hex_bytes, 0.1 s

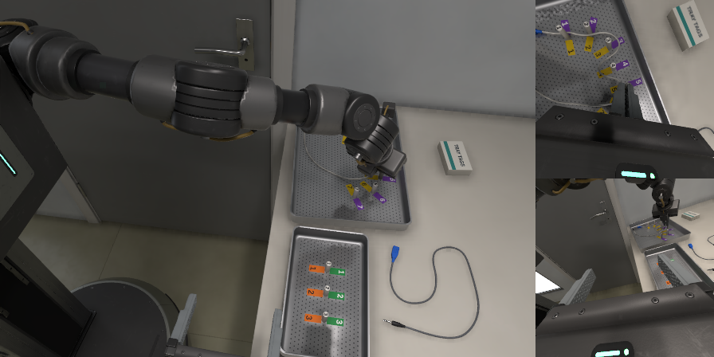R -50 570 204, 14 27 95, 99 6 -16, 110. L 245 716 585, 31 87 39, 78 0 -63, 3. Camera 773, 0 79 61, 100 0 0

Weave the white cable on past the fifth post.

80080180180180080000082C86D81C80083980BF1D
